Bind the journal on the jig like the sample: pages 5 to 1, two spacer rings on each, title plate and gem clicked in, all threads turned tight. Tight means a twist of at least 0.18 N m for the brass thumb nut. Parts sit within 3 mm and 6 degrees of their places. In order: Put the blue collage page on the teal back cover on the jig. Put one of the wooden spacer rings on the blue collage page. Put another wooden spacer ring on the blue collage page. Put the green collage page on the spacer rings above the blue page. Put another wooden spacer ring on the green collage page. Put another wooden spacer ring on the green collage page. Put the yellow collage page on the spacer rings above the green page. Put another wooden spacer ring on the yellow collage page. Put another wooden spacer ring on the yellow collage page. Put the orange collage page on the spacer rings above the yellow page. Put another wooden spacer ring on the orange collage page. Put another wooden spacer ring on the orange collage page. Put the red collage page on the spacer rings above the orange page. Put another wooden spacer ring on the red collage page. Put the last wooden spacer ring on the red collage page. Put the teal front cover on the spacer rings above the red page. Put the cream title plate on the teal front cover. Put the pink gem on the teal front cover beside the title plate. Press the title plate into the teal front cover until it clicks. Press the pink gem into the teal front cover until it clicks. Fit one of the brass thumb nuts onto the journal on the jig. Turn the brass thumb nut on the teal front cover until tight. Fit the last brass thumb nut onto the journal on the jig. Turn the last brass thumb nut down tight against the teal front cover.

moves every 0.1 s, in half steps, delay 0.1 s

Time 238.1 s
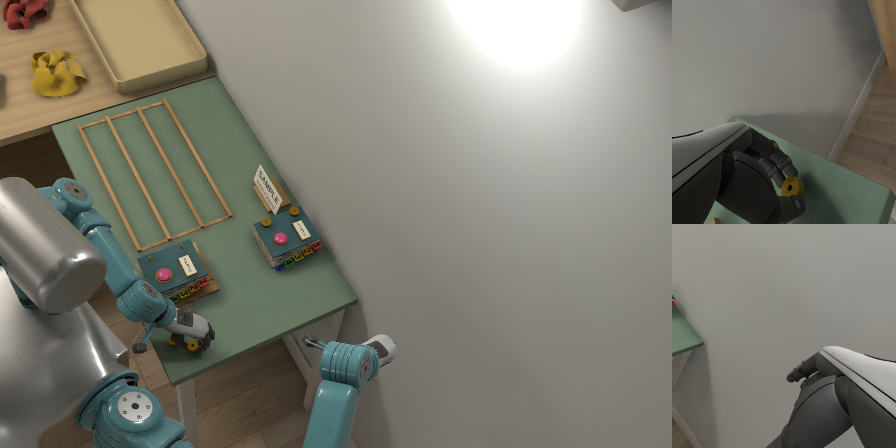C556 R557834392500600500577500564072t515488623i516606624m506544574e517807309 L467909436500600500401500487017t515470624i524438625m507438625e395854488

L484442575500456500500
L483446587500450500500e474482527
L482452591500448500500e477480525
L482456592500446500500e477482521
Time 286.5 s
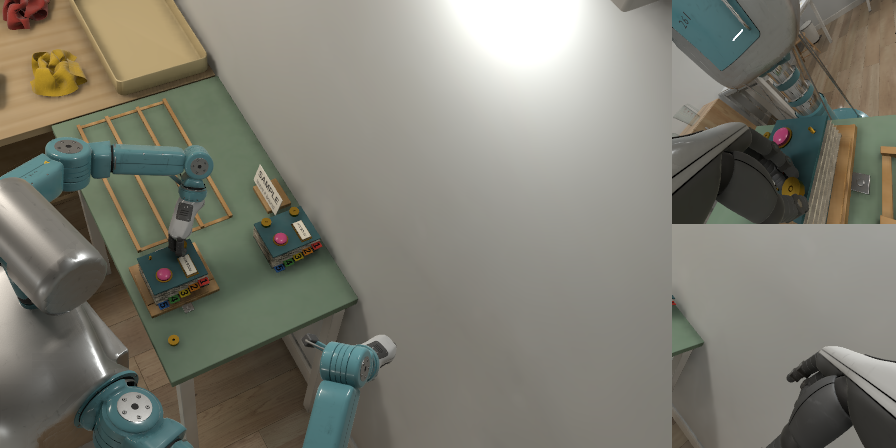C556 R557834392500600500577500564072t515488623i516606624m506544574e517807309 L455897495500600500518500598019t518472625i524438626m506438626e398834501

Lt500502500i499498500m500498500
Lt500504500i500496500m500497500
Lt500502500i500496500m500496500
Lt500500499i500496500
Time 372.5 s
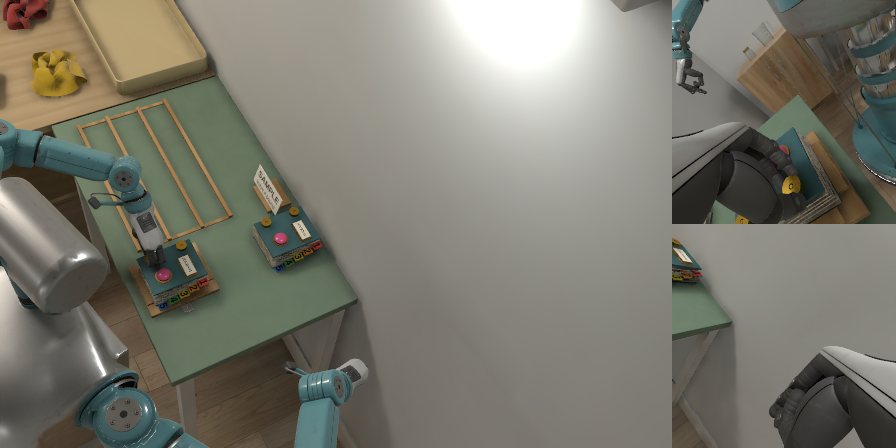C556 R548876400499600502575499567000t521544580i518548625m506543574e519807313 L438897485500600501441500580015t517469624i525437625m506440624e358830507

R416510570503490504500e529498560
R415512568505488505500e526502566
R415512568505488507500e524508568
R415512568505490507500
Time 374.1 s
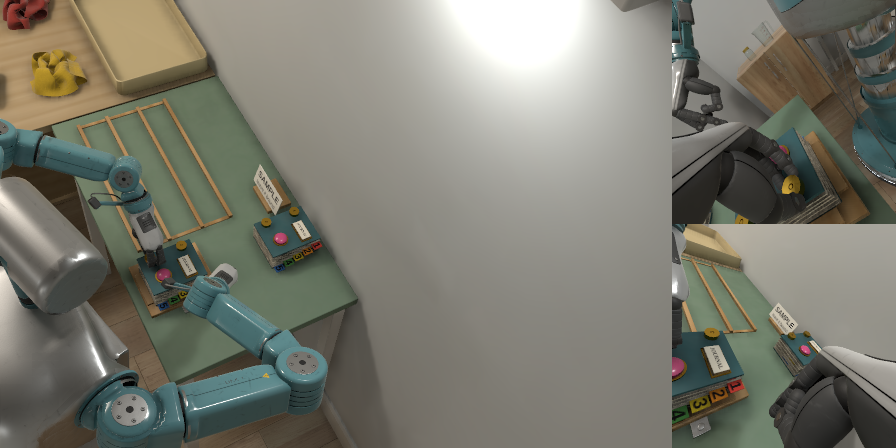C556 R477886458483598509551500586000t521544580i518548625m506543574e522820380 L438897485500600501441500580015t516469624i525437625m506440624e358830508

R419518564503490506500e450518574
R433520554503490504500e454520557
R448522542503492504500
R471526524502496502500 L501502494
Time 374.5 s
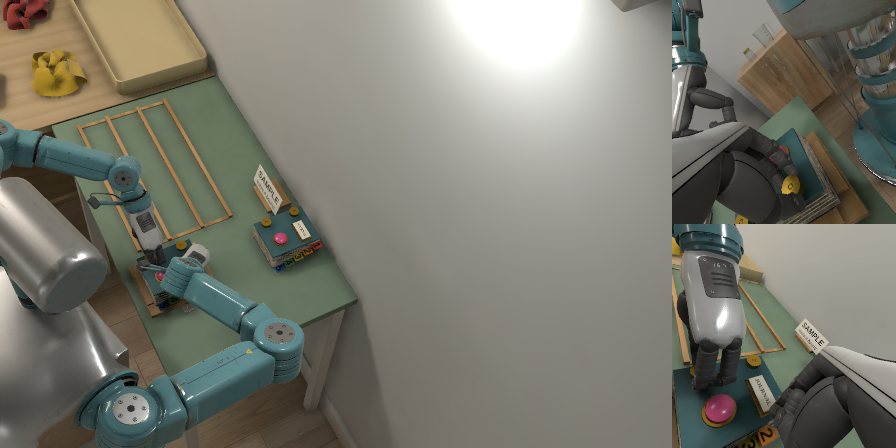C556 R460890472479597510544500590000t521544580i518548625m506543574e512825396 L438897485501600500441501581015t515468624i525437625m505440625e358830507

R489530509
R500526500
R502520498
R500516498
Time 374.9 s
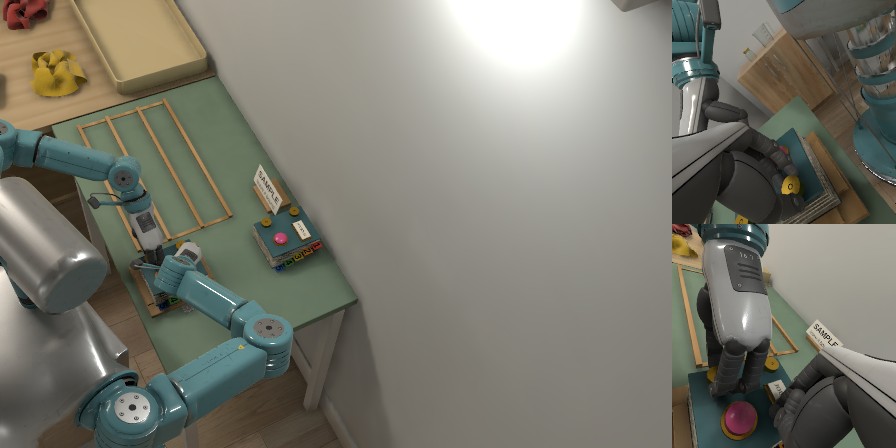C556 R456895475478597510543500590000t521544580i518548625m506543574e508829398 L438897485501600500441500581015t515469624i525437625m505440625e358830507

R500514498
R502514500
R502514500 L501504496
R500514498i499502501
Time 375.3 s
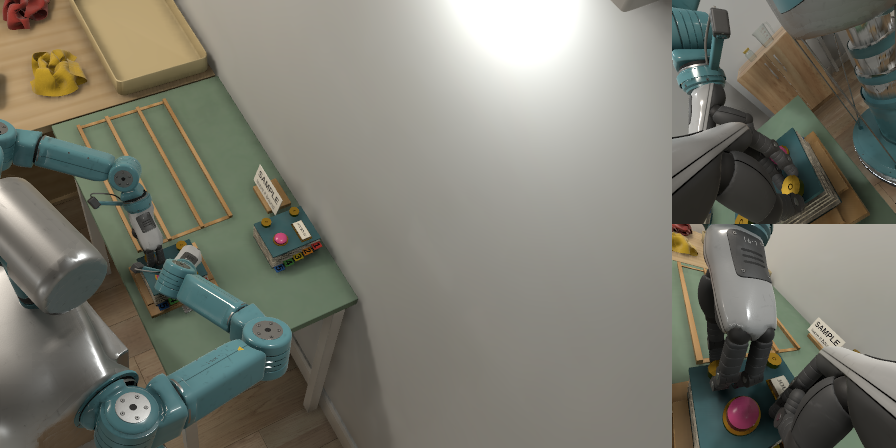C556 R457898475478597511543500590000t521544580i518546624m506543574e507831398 L438897485501600500441500581015t514469624i525437625m505440625e358830507

hold
Ri499504501
hold
Ri499504501
Ri499506502 L501504496500516502500t500476491i497514496
Ri498507502 L502504496500540502500
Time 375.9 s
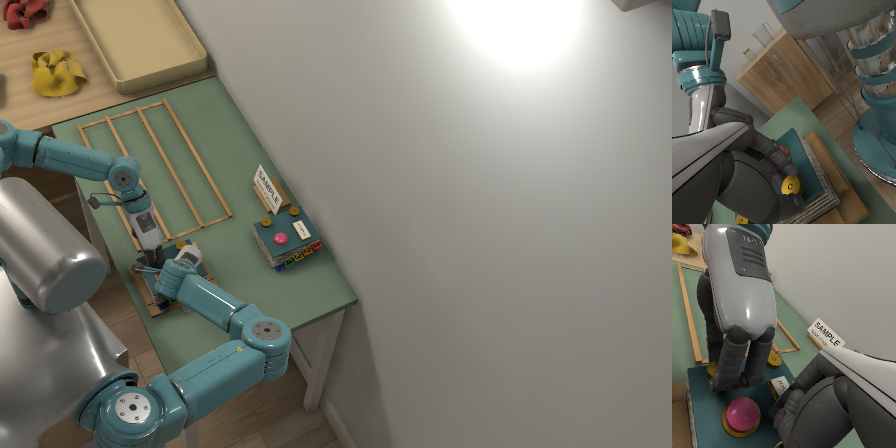C556 R457898475478597511543499590000t521544580i518545623m506543574e507831398 L438897485501600500441501581015t514469624i525437625m505440625e358830507

Ri499505502 L502504496500554502500t499478492i497513496m501505498e550504504
Ri499505502 L500504498500552502500
Ri499506502 L498504498500538502500
Ri498507502 L498504498500520500500
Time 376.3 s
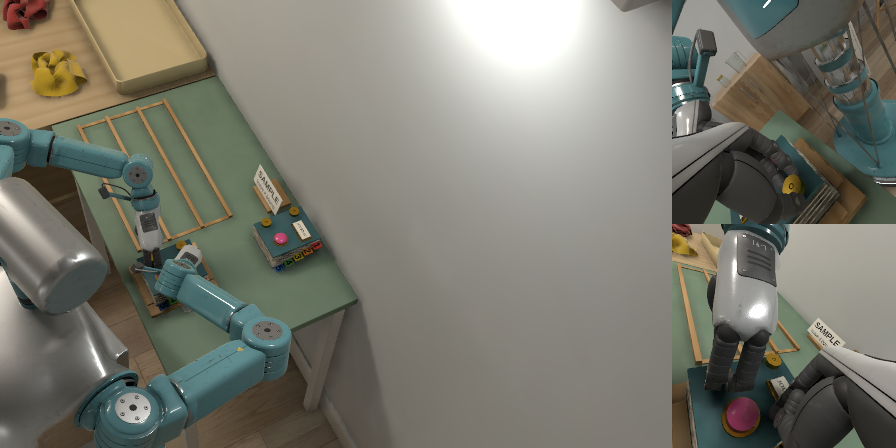C556 R457898475478597511543499591000t521544580i518545624m506543574e507831398 L438897485501600500468500595015t516469625i525437626m506440625e366831508

Ri498508502 Lt497478492m500504499
hold
hold
L498504498500528502500
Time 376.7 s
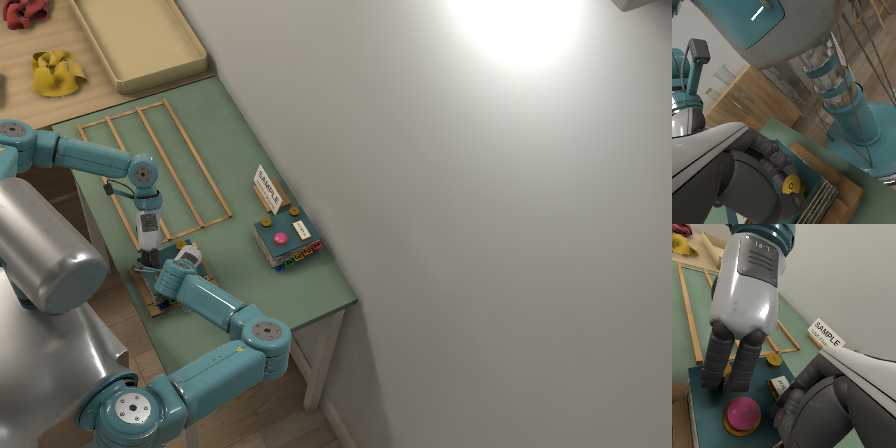C556 R456898475478597511542499591000t521544580i518546624m506543574e507831398 L438897485501600500475500597015t516469624i525437626m506440625e367831508

L498504498502552502500
Ri498509503 L498504498502556502500
L498504498500546502500
L498504498500530502500
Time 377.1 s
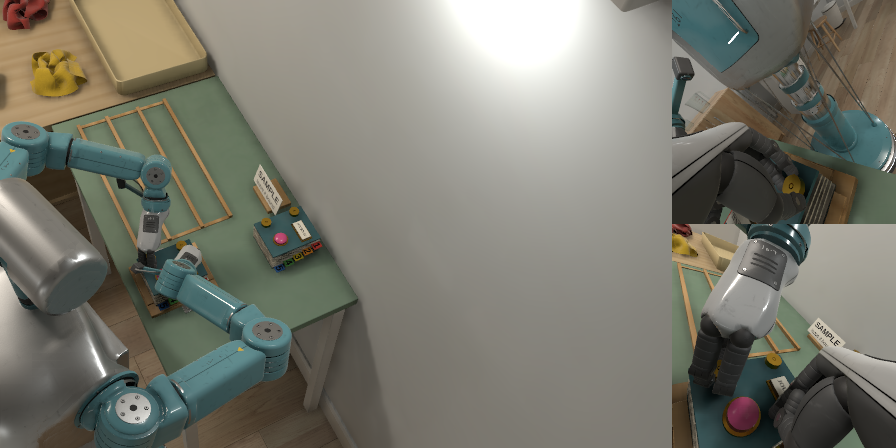C556 R456898475478597511542499591000t521544580i518546624m506543574e507831398 L438897485501600500505500600015t516469624i525437626m505440625e374832508

Ri498510503 Lt496479492
hold
hold
Ri498510503 L498504500500528502500
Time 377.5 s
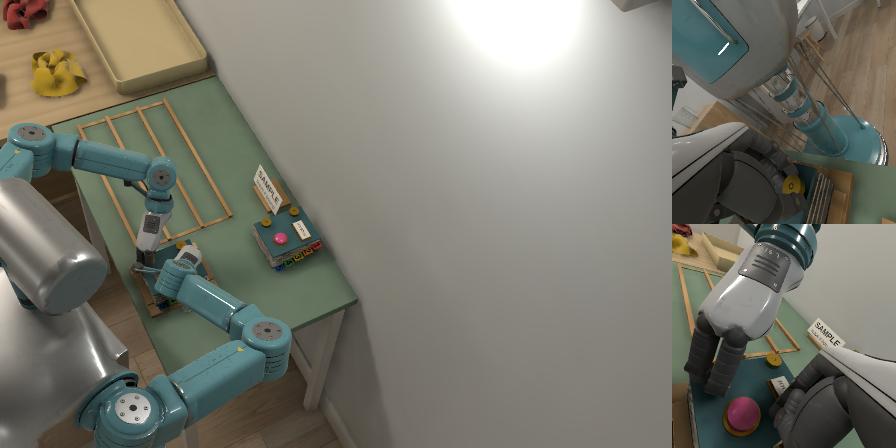C556 R456898475478597511542499591000t521544580i517547624m506543574e507831398 L438897485501600500513500599015t516469624i525437626m505440625e377832507

L498504500500552502500e545494496
L498504500502556502500
Ri498510503 L498504500502548500500
L496504499500530500500t494479492m501503498
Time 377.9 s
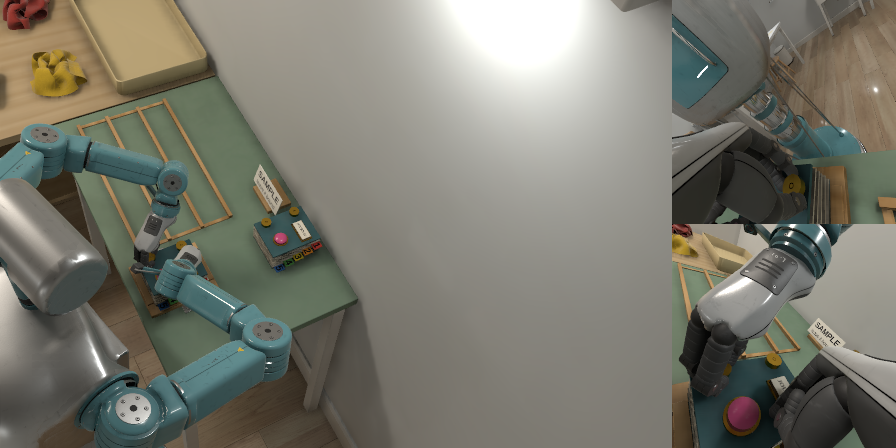C556 R456898475478597511542499591000t521544580i517547624m506543574e507831398 L438897485501600500542500591015t517469624i524437626m505441625e384831507

hold
Ri498510503
hold
hold
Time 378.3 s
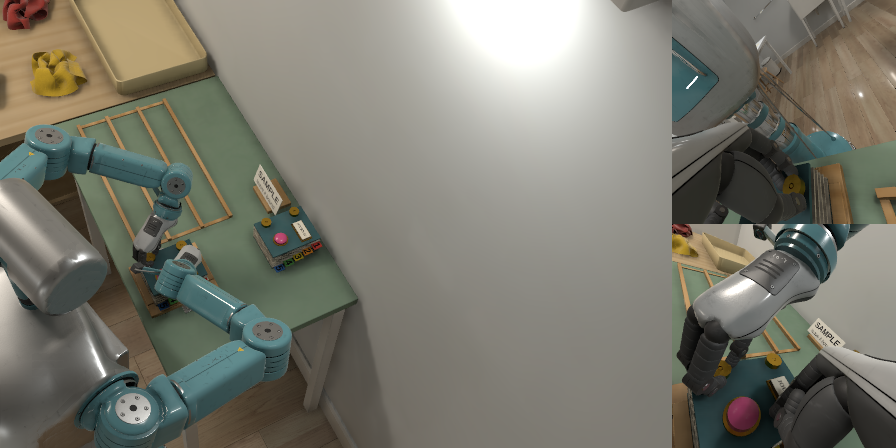C556 R456898475478597511542499591000t521544580i517547624m506543574e507831398 L438897485501600500549500587016t516469624i524437626m506440625e386831506

L498504500502528502500
L498504500502552502500
L498504502502558502500
L496504501500548500500
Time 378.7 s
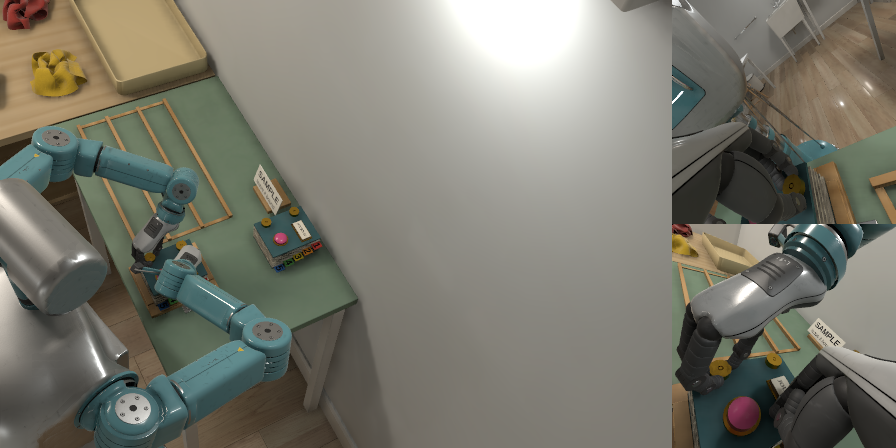C556 R456898475478597511542499591000t521544580i517547624m506543574e507831398 L438897485500600500567500574016t516469624i524437626m506440625e390831505

Ri498511503 L496504501500530500500
hold
hold
Ri498510503 L498504502502528502500e517492496
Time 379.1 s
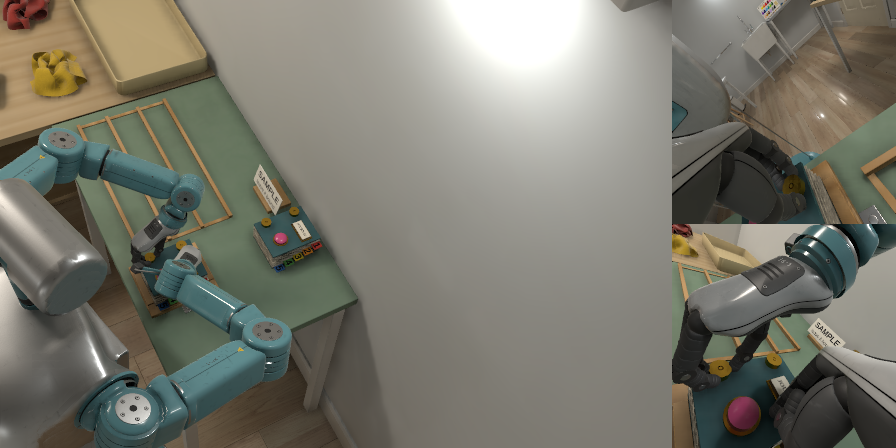C556 R456898475478597511542499591000t521544580i517547624m506543574e507831398 L438897485501600500578500562016t516469624i524437626m506440625e393831504

L498504502502552502500
Ri498509503 L498504502502558500500t493478492m501503499e531478496
L498504504500548500500
L498504504500530502500
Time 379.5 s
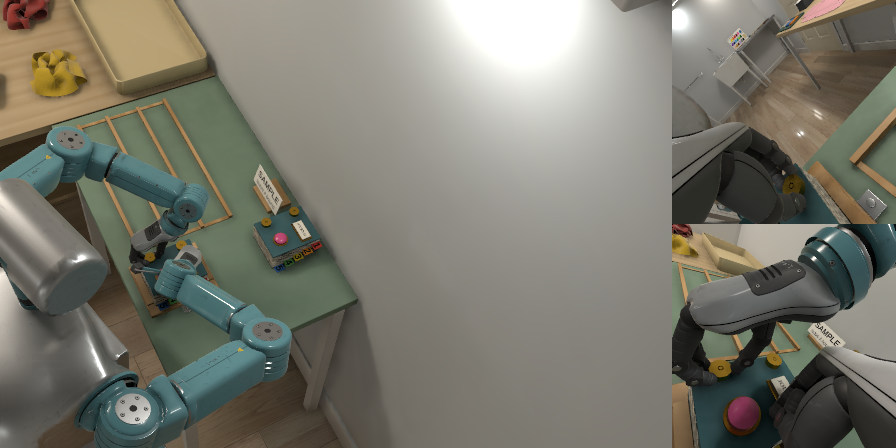C556 R456898475478597511542499591000t521544580i517547624m506543574e507831398 L438897484501600500593499536016t515469624i524437626m506440625e398828503

Ri498510503 Lt501482494i497513496
hold
Lt512485495m499506497
Ri498511503 Li498513496
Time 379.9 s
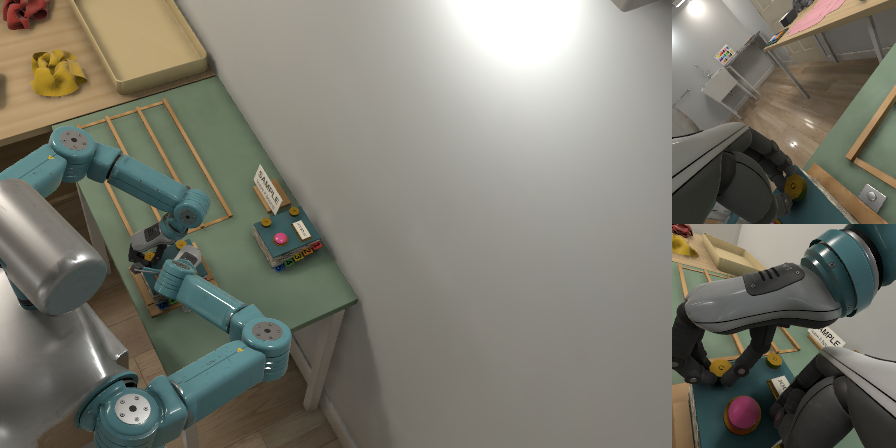C556 R456898475478597511542499591000t521544580i517548625m506543574e507831398 L438897484500600500596501528006t504461621i524438625m506443624e399827503

Ri498512503 L501504508502508498500e502492500
R504516499 L501504508502520498500e508484499
Ri498510502 L501504510500528500500e514476500
Ri498509502 L501504510500528500500e514478500
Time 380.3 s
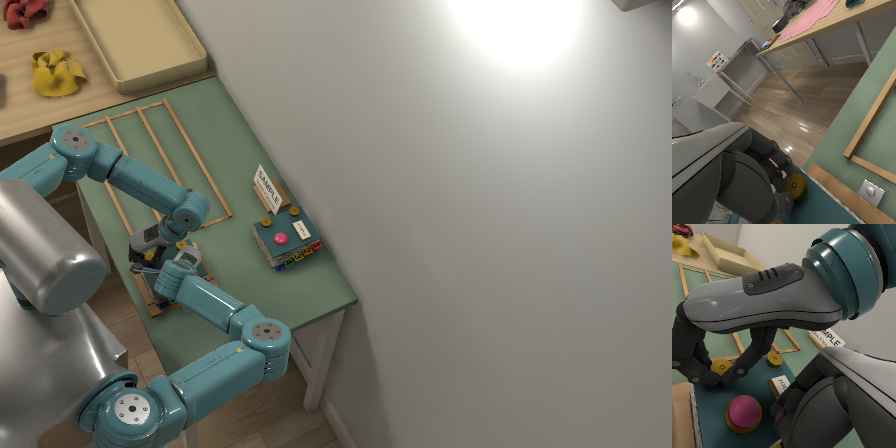C556 R456898475478597511542499591000t521544580i517549625m506543574e507831398 L438897484500600500598500519004t506461621i524438626m505446622e400826503

Ri498508502 L501504510502520500500
hold
hold
Lt507488497i498510498m500501500
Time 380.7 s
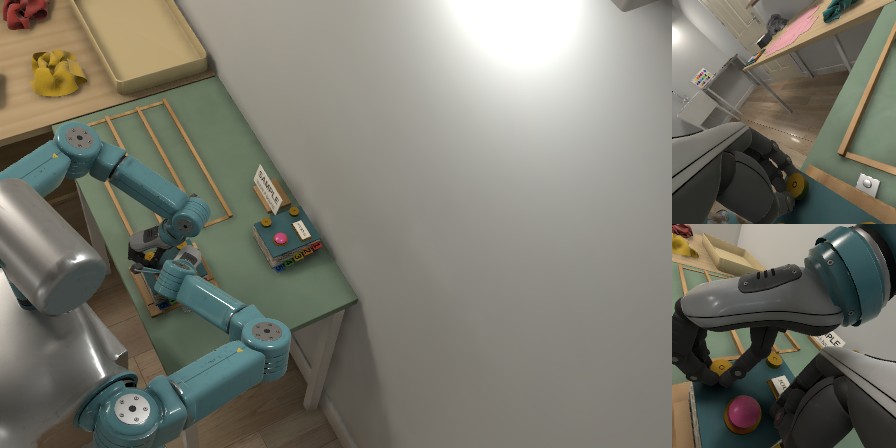C556 R456898475478597511542499591000t521544580i517548625m506543574e507831398 L438897484500600500600500508005t507462622i524437626m505447622e403823502

Lt503496499i499503499
Lt500501500i500499500m500499500
hold
Lt501501500i500498500m500498500
Ri499508502 Lt501502500i500497500m500497500
Lt503507501i500494500m500492501
Lt507509502m501488503
Ri498511503 Lt509509502m501486503
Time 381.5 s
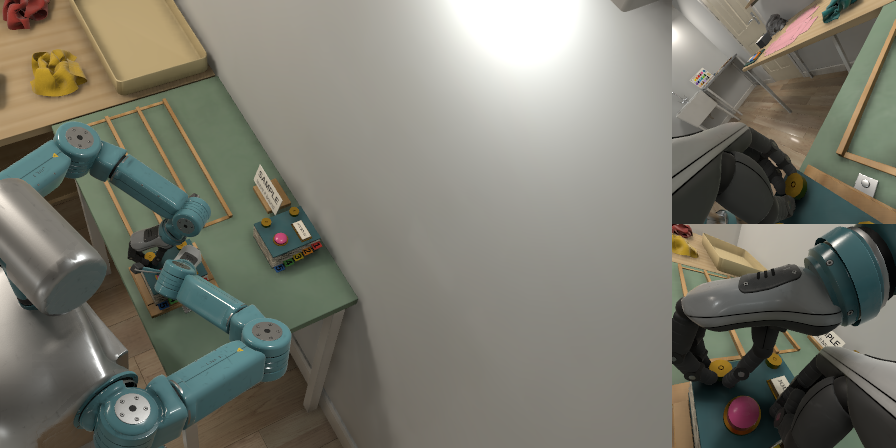C556 R456898475478597511542499591000t521544580i517548624m506543574e507831398 L438897484500600500600500507012t506466622i524434625m505444622e403823502

Ri498512503 Lt508506501i501496500m502490502
Ri498511503 Lt505502501m501498501
Ri498511502 L500500502t503501501m500502501
Ri499506501 L500498502500496500500t501499500i500499500m499500500
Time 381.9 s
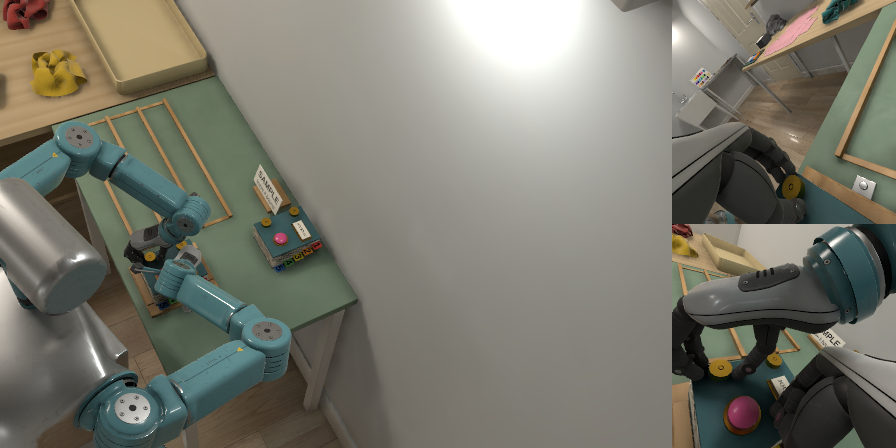C556 R456898475478597511542499591000t521544580i517549624m506543574e507831398 L438897485500600500600500507029t515474624i524430625m507430625e402823503

Ri498510502 L502496502500474500500t501490498i499505499m500503498
Ri499503502 L504496502500448500500t501482495i499510498m500507497
Ri499502501 L502498502500426500500t501480494i499511498m500509497
Ri500500501 L498500502500412500500m500506498e462508515
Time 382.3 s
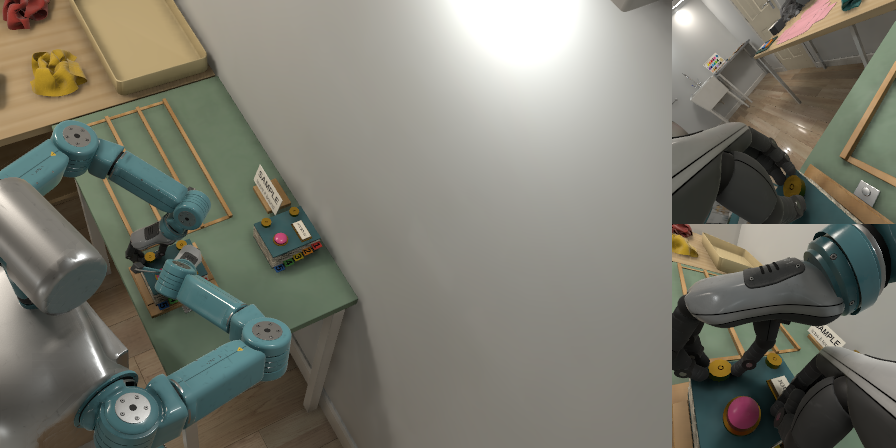C556 R456898475478597511542499591000t521544580i517549624m506543574e507831398 L438897485501600500597499525020t515469624i524434624m506435624e401823503

Ri499505502 L498500502500406500500t503490498i499503500m500502500
Ri499504501 L498500500500406502500t505495499i499500500m500500501
Ri500501500 L498500498498406500500t505498500i499499500m500499501
Ri500501500 L498502500498408500500t505499500e427502517
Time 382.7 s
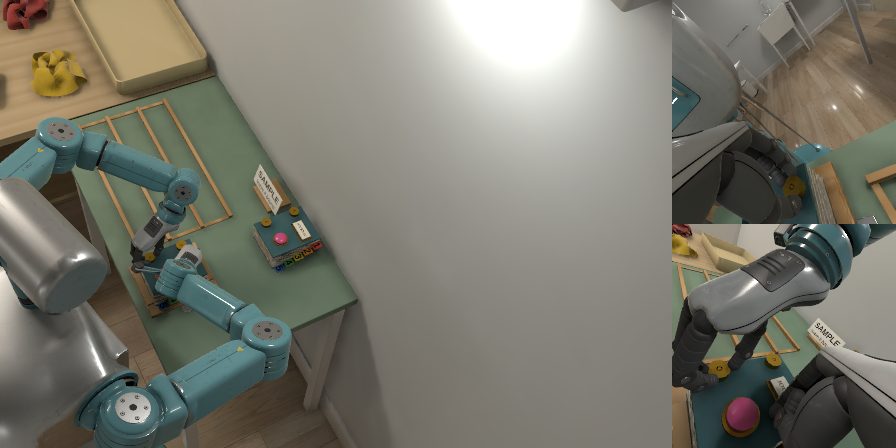C556 R456898475478597511542499591000t521544580i517547624m506543574e507831398 L438896485500600501562499579018t512468623i524435625m506436624e391825507

Ri499502501 L496504499500416500500t505500500m500498500
Ri499501501 L496506499500430502500t505498500m500499500
Ri501495498 L496508498498458500500t504490498i499504499m500503499
Ri500497499 L500506498t501483495i499507499m499506498
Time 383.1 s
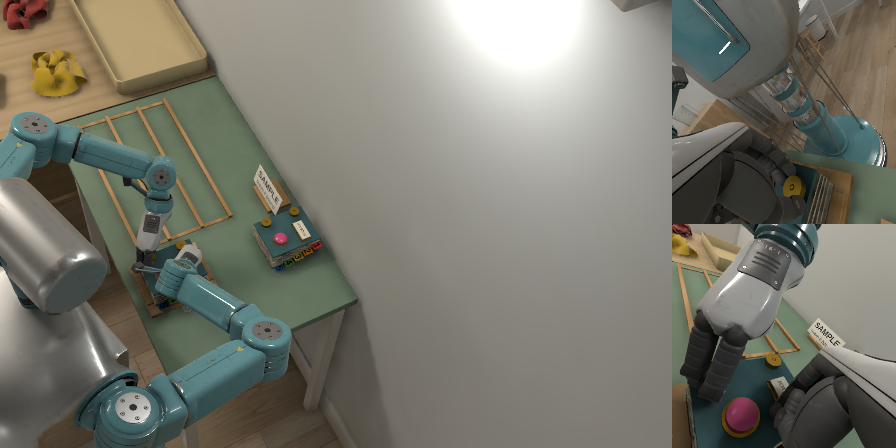C556 R457898475478597511542499591000t521544580i518546623m506543574e507831398 L438897485500600501506499600022t516470624i524434625m507434625e377826509

Ri501496498 Lt501482494i499508498m499507497
Ri501496499 Lt502481494i499509498m500507498
Ri501496498
Ri501495498 L499504496500506500500m500505499
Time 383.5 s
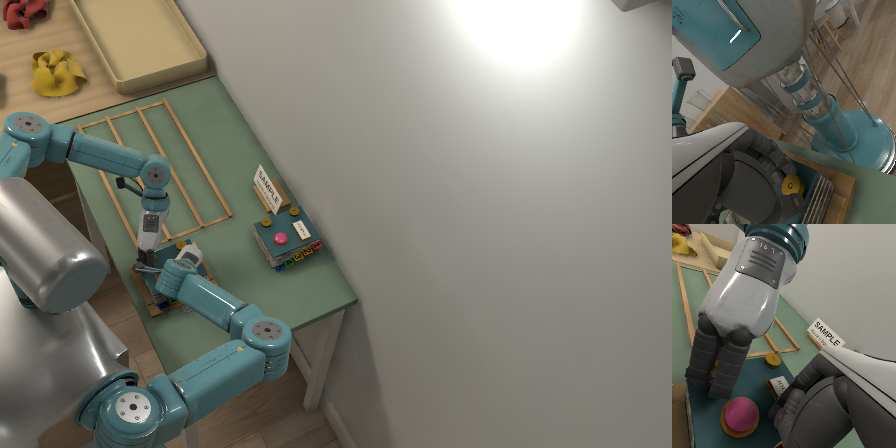C556 R457898475478597511543499590000t521544580i518543622m506543574e507831398 L438897485500600500499500600017t515468624i523435625m506438623e375826509

Ri501496498 L499504496500530500500i499509497
Ri500497499 L499504496500554500500
L498504498500560502500e553498493
Ri499500500 L498504498500552502500
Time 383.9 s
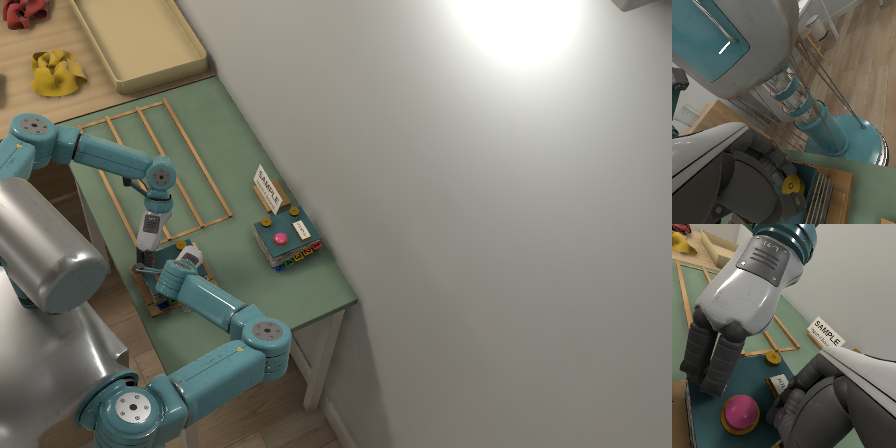C556 R457899475478597511543500590000t521544580i520537620m506543574e507831398 L438897485501600500517500598017t517468624i524435625m506439624e380827509

Ri500499499 L498504498500532502500t498481493
Ri500500499 L496504498
Ri499501501 Lt494482493i498510497
Ri499503502
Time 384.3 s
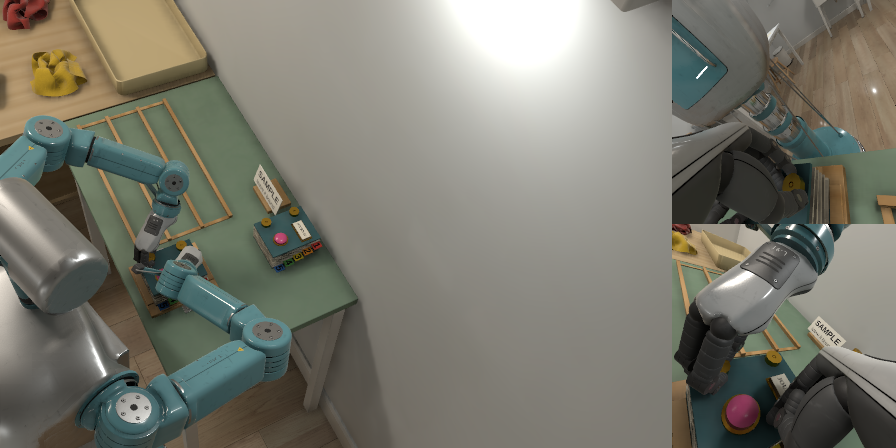C556 R457899475478597511543500590000t521544580i519536619m506543574e507831398 L439897485500600500539500592015t521467624i524435625m505439624e386826508

L496504498500504500500
Ri499502501
Ri499503501 Lt493482494i499510497m501502499
L496504498500516502500
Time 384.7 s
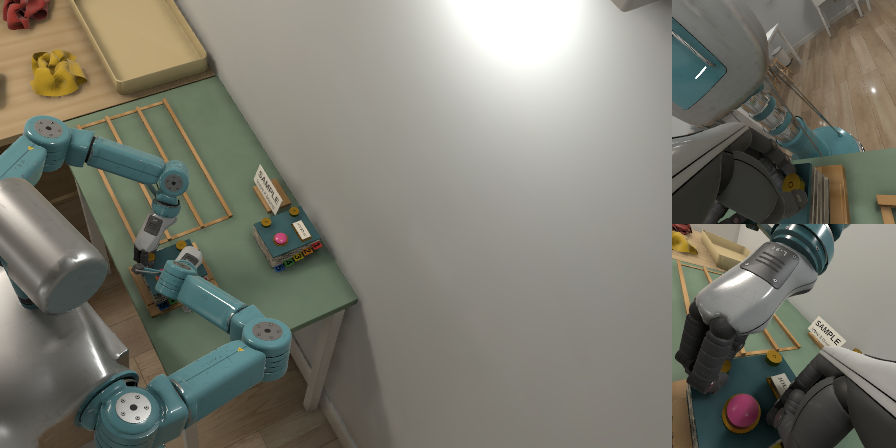C556 R457899475478597510543500590000t521544580i519536619m506543574e507831398 L439897485501600500540500592015t520467624i523435625m505439624e386826508

Ri499505502 L496504498500538502500
Ri498506503 L494504497500550500500
L494502499500548500500t492482493
Ri498506503 L494502499500536502500
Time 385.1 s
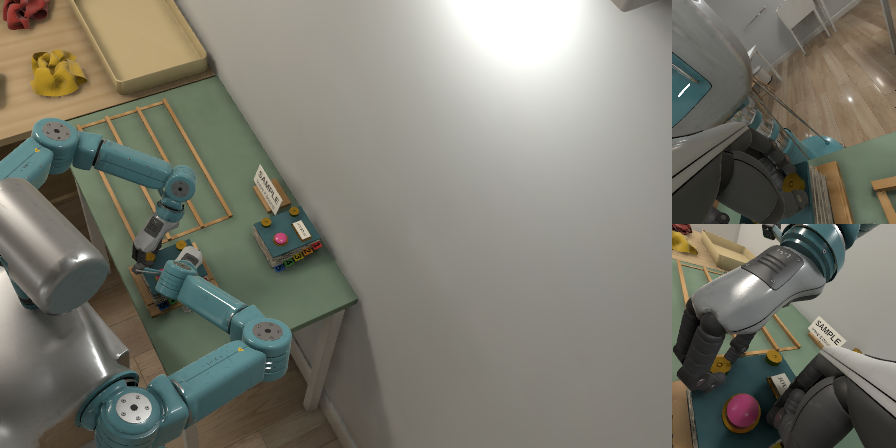C556 R457899475478597510543500591000t521544580i519537619m506543574e507831398 L439897485501600500560500580016t520468624i524435625m505440623e390826507

Ri498506503 L494502499502522502500t490482493
Ri498506503 Le506492499
Ri498507503 Lt501483494i499512497m501501500
L494502503
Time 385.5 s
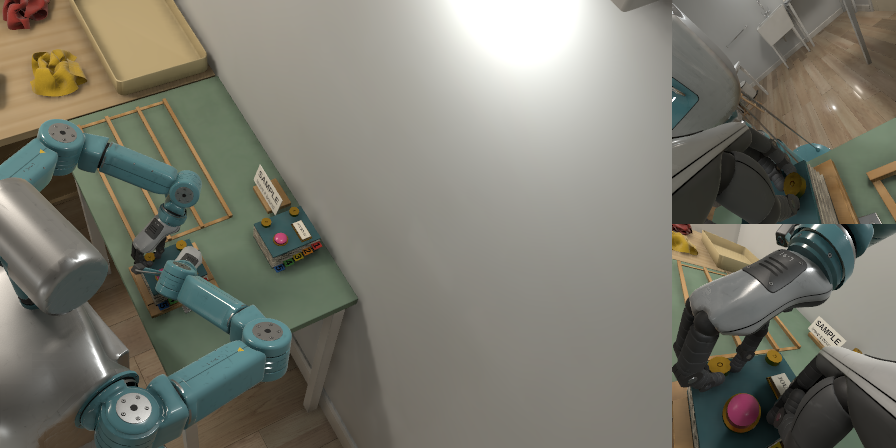C556 R457899475478597510543500591000t521544580i519538620m506543574e507831398 L439897485501600500569499573013t510466623i524435625m506441623e393826506

L494502503500506502500t503483495
L494502503500522502500
L494502503500538500500t503482494
L491502505500542500500
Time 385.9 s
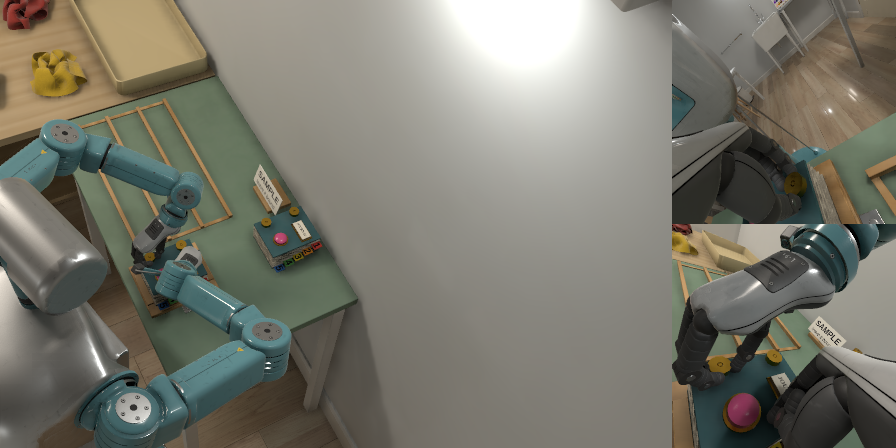C556 R457899475478597510542500591000t521544580i519538620m506543574e507831398 L439897484500600500575500566013t512467624i524435625m506442623e394826505

L491502505502536502500
L493504507502522502500
Lt507482494i498513496m500502499
L495502509
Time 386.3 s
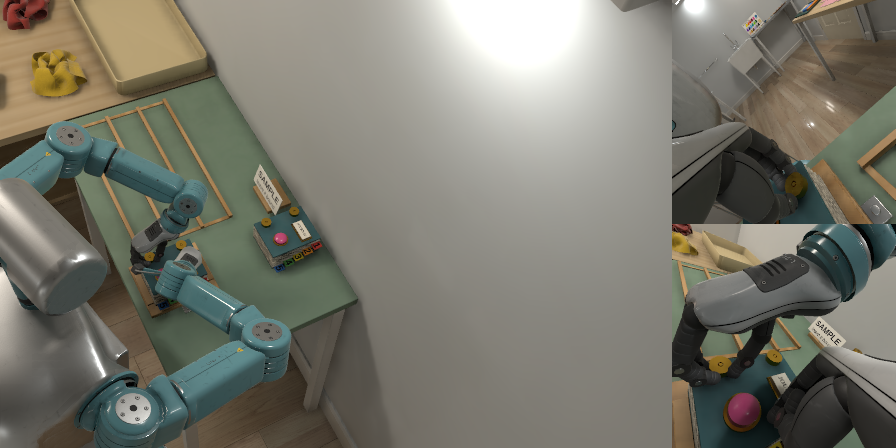C556 R456899475478597511542500591000t521544580i519539620m506543574e507831398 L439897484500600499586500551010t509464623i524436625m507442623e397825504

Ri498505502
Lt509483495m500501500
Ri499504502 Lt505491498i499507498
Lt500500499i500501500m500500499
Ri499503502 Lt500501500i500499500m500499500
Lt500501500i500498500m500498500
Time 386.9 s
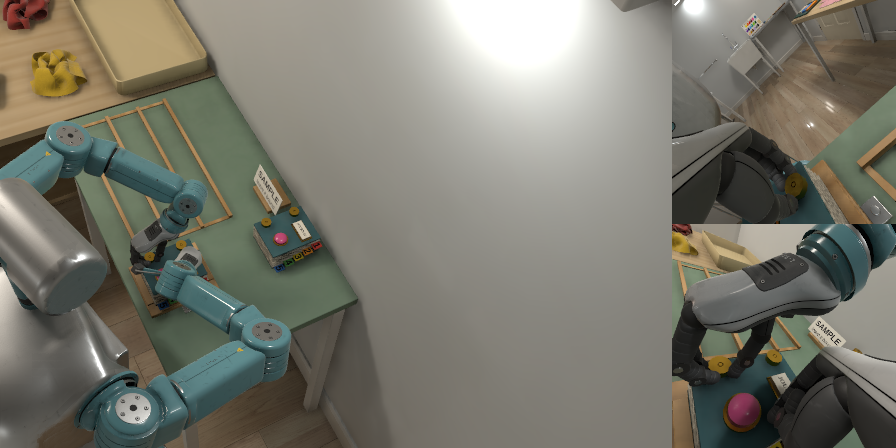C556 R457899475478597511543500591000t521544580i519538620m506543574e507831398 L438897484500600499586500551012t508466623i524436625m507442623e397825504

Ri499503502 Lt501501500i500497500m500497500
Lt502502500i500497500m500497500
Lt505507500i500494500m500493501
Lt508508501i501493501m500492502
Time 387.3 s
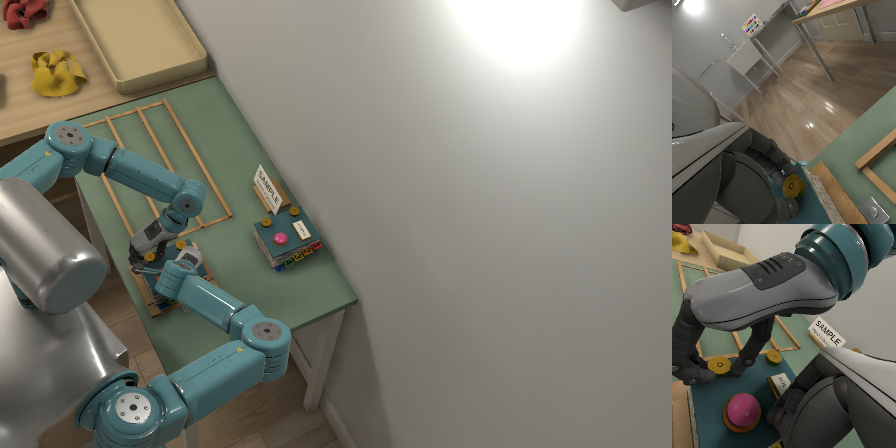C556 R457899475478597511543500591000t521544580i519537620m506543574e507831398 L438897485500600500586500551018t507469623i523434625m507438623e397825504

Ri499505502 Lt509508501i501493501m500493502
Lt507506501i501494501m500498501
Lt505504501
Lt500498500i500499500
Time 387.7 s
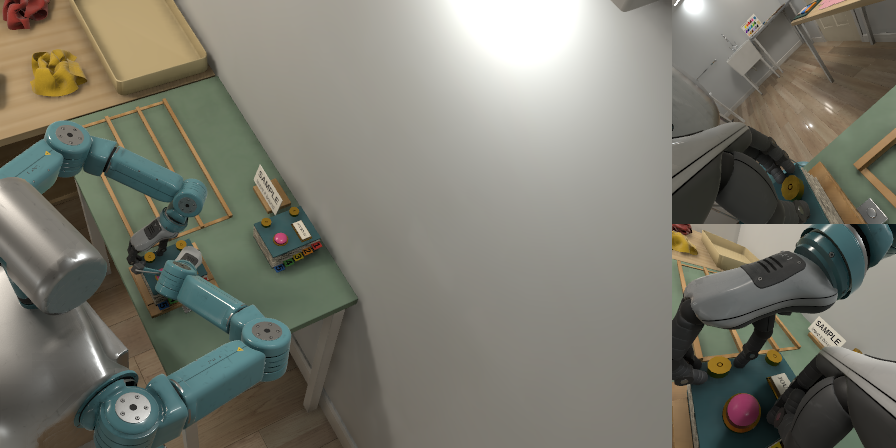C556 R457899475478597510543500591000t521544580i519538619m506543574e507831398 L438897485500600500586500551033t517478624i524428625m507431625e397825504

Lt499489498i499505499m500504499
Lt499480495i499510498m499507497
Lt500480495i499511498m499508497
R500504498 Lt500486496
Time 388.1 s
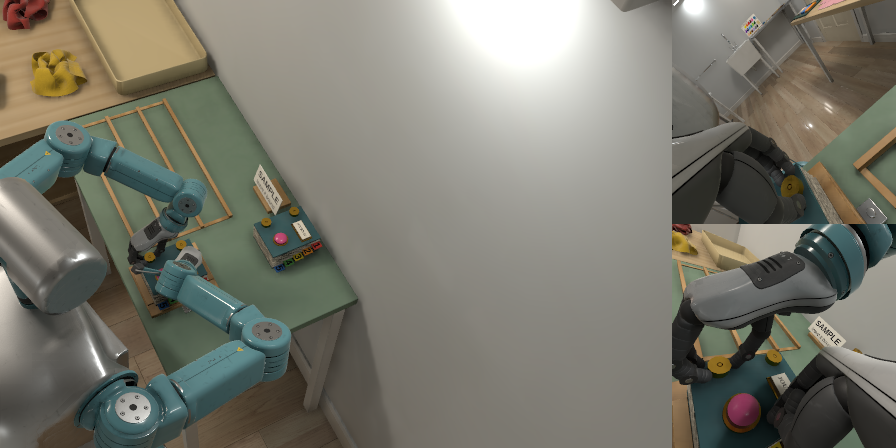C556 R457899475478597510543500591000t521544580i519538619m506543574e507831398 L438898485500600500586500550019t517469623i523434624m506436623e397825504

R500494498 Lt500493499i500502500m500502500
R500480498i499504502 L498500498t499501501i500498501m501498502
R503460494i499502502 L498490498t499505501i500496501m501496502
R508448485499502496500i499504503 L498478500500500500500t499503501i500497501m500498501
